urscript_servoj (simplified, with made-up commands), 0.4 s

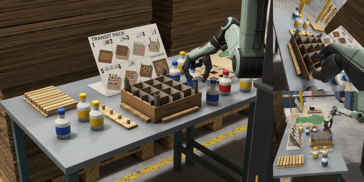R joints 35 -10 112 37 -89 -70, 426 -81 143, 4 1 -100, 78 63 4, 39, tips 19 27 148, 31 85 150, 7 85 150, -14 51 73. Torso joints 828. Base. Camera -815 994 780, 78 -48 -39, -53 -85 -2
servoj([0.6047, -0.1728, 1.9513, 0.6453, -1.5448, -1.2289])
rq_move(169)
set_thumb([0.019, 0.027, 0.148])
set_index([0.031, 0.085, 0.150])
set_middle([0.007, 0.085, 0.150])
set_ring([-0.014, 0.051, 0.073])
set_torso([0.828])
set_base([0.000, 0.000, 0.0000])

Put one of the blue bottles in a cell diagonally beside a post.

servoj([0.6879, -0.1508, 2.2001, 0.6770, -1.7056, -1.0043])
rq_move(162)
set_thumb([0.019, 0.025, 0.148])
set_index([0.031, 0.087, 0.150])
set_middle([0.008, 0.087, 0.150])
set_ring([-0.014, 0.049, 0.079])
set_base([0.000, 0.000, 0.0003])
